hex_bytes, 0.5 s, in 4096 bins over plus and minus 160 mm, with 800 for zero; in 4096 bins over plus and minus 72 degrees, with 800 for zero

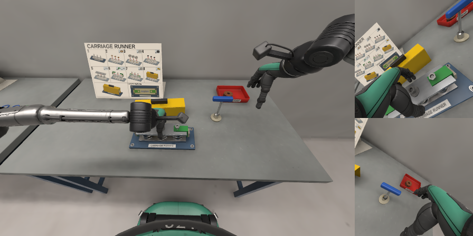R 277 268 341, 0 100 0, 17 0 98, 96, tips 15 -12 123, 21 106 124, 4 107 125, -13 106 122, -29 105 102. L -67 409 292, 3 100 1, -1 1 -100, 72, tips 15 -3 124, 24 -90 125, 6 -90 125, -10 -40 65, -21 -39 58. Base. Camera 1287, 0 76 65, 100 0 0

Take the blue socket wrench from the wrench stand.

A449989437F480376B64D80193880B7FF6E98108016F28018016F480180A75F84D7197FE5C97FA7F97F940980080080080080080080080080080380180D800800800800800800
